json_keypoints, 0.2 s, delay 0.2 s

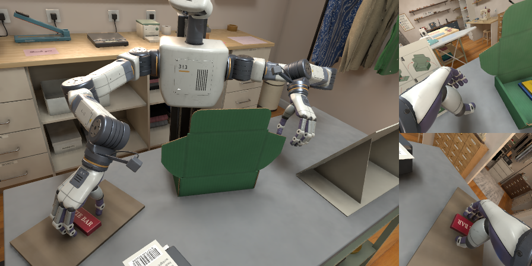R 742 -305 23, 0 0 -100, 75 -66 0, 57, tips 15 11 124, 21 83 126, 4 83 125, -13 84 122, -27 86 109. L 535 261 138, 22 -33 -92, -95 -27 -14, 55, tips 15 -12 124, 21 -82 125, 4 -82 125, -13 -82 121, -28 -85 110. Base. Camera 1174 -130 562, -83 15 -54, 11 99 10
{"right": {"points": [741.9, -305.2, 142.5, 713.5, -279.6, 22.4, 771.4, -330.6, 22.6], "thumb": [15.2, 10.9, 124.5], "index": [20.9, 82.6, 125.7], "middle": [3.9, 83.3, 125.2], "ring": [-12.7, 84.1, 121.7], "little": [-27.3, 85.7, 109.1]}, "left": {"points": [508.3, 300.2, 248.0, 499.3, 250.6, 132.9, 570.8, 270.7, 143.0], "thumb": [14.9, -11.9, 124.0], "index": [20.9, -81.7, 125.3], "middle": [3.9, -81.9, 125.1], "ring": [-12.8, -81.8, 121.2], "little": [-27.9, -84.7, 109.6]}, "base": [0.0, 0.0, 0.000]}

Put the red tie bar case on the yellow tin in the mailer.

{"right": {"points": [741.6, -305.2, 141.5, 721.4, -286.8, 21.5, 762.8, -323.2, 21.5], "thumb": [15.2, 22.9, 124.5], "index": [20.9, 71.6, 125.8], "middle": [4.0, 71.2, 125.3], "ring": [-12.7, 71.6, 121.7], "little": [-27.3, 73.1, 109.1]}, "left": {"points": [508.2, 300.5, 247.8, 499.3, 250.8, 132.7, 570.7, 270.9, 142.8], "thumb": [15.0, -11.7, 124.0], "index": [20.8, -81.3, 125.3], "middle": [3.9, -82.0, 125.1], "ring": [-12.8, -82.0, 121.2]}, "base": [0.0, 0.1, 0.000]}
